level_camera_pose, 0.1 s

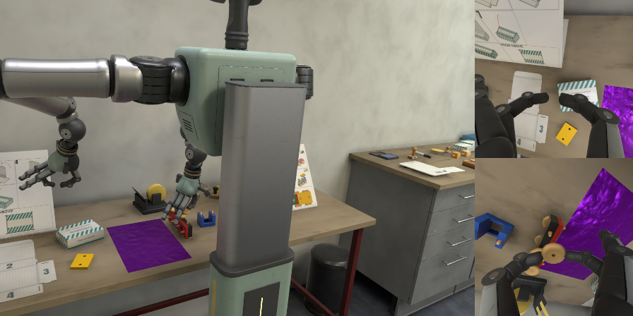R -152 572 1225, -15 99 4, -47 -3 -88, 31, tips 0 -25 129, 23 78 145, 0 23 130, -23 89 140. L -568 474 1151, -36 90 23, 81 19 55, 14, tips 0 17 129, 23 -103 129, 0 -15 131, -23 -103 129. Base. Camera 669, 2 28 96, 100 -7 0
R462643556485599504453497412031t500500500i500500500m500500500r500500500 L358618538464590523581519555014t500500500i500500500m500500500r500500500 B500500500

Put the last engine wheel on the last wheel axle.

R462645556485599504453496412016t500508497m500488496r500501500 L358618538464590523581519555013
